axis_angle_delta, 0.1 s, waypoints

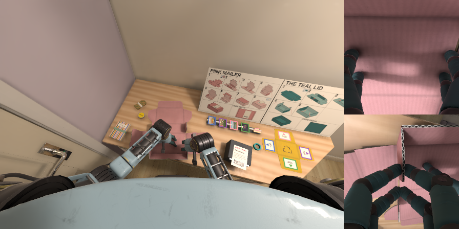R 312 -88 75, 21 15 -97, -1 99 15, 0, tips 19 -5 130, 19 7 131, -19 3 130, -19 -7 131. L 354 46 14, 1 0 -100, 1 100 0, 112, tips 18 66 131, 19 -66 131, -19 -66 131, -19 66 131. Base. Head 0 60. Camera 110 0 776, 51 0 -86, 0 -100 0

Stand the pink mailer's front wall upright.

right position: 4.2 0.0 -2.6; rotation: 0.02 1.00 0.02 11.9; gripper: 0.0; thumb: -0.1 2.4 -1.6; index: 0.0 -3.9 -3.1; middle: 0.0 -3.5 -2.9; ring: 0.0 3.5 -2.8
left position: -0.2 0.2 2.2; rotation: -0.22 0.76 -0.61 0.9; gripper: 10.4; thumb: 0.0 -0.4 0.2; index: 0.0 0.7 0.3; middle: 0.0 0.6 0.3; ring: 0.0 -0.7 0.3
base: 0.1 0.0 0.0
head: 0.0 -0.3
